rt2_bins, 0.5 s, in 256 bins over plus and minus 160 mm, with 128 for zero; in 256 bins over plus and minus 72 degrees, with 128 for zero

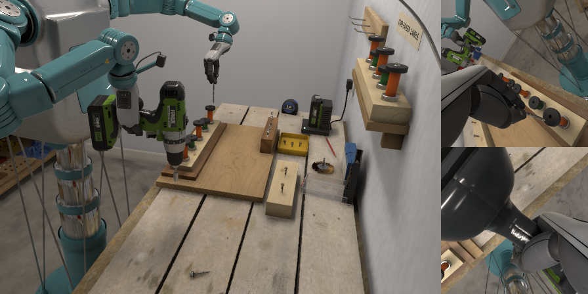R 346 -183 256, -8 73 -68, 7 -67 -74, 0, tips 14 59 109, 21 44 88, 5 37 78. L 400 351 228, 9 -8 -99, 31 95 -5, 0, tips 16 -39 124, 21 -52 125, 4 -52 125. Base. Camera 748 -1034 648, -20 88 -44, 97 24 3

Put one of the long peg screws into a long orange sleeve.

0 128 128 128 128 128 128 255 128 128 128 128 128 128 128 128 128 120 127 128 128 127 122 254 128 128 128 128 128 128 128 128 128 128 128 128
